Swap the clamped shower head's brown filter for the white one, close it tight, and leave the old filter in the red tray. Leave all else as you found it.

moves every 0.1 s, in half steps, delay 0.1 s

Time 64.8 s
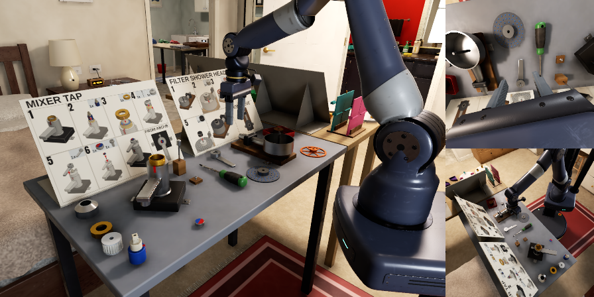C524 R508580479500600500445500416054e562482429

R429510395498484501500
R430510397498484501500
R427510394498482501500
R429510395498482501500
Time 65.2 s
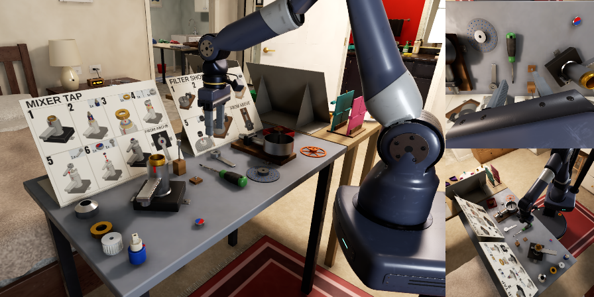C524 R490579453501600501458501409054e555481417

R429510395498482501500
R429510395499482503500
R430510397499482503500
R429510395498482501500
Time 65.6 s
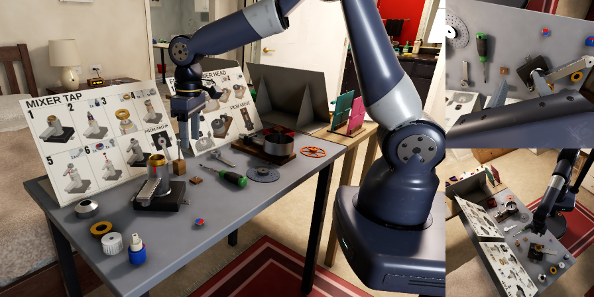C524 R476579432500600500470500405054e549483411

R430510397500484500500
R429510395500482500500
R430510397498482501500
R430510397498482501500
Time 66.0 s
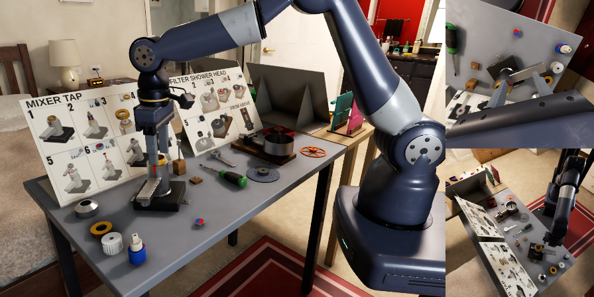C524 R460579409500600501483501401054e539489402

R430510397498482501500
R431514401499484503500
R443530419499486503500
R459554437500490500500
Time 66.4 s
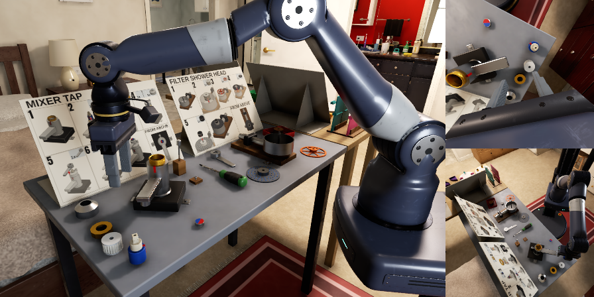C524 R444581387500600500495500400054e527500393

R478566466500494500500
R492570490
R501572502
R503570503
